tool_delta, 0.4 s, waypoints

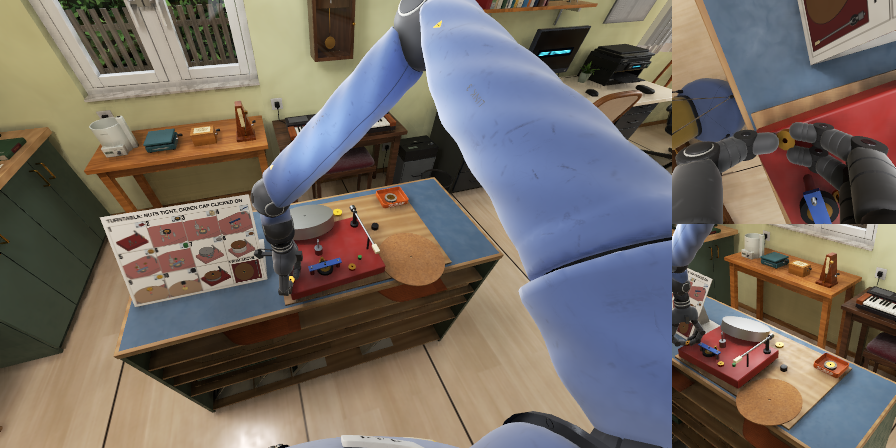R -145 753 471, 0 100 1, 8 -1 100, 10, tips 0 -18 158, 15 15 161, -15 14 161. Base. Head -7 46. Camera 1676, 0 72 69, 100 0 0

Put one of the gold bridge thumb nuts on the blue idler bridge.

R500500500500500500507t500496500i500504500m500504500 B500500500
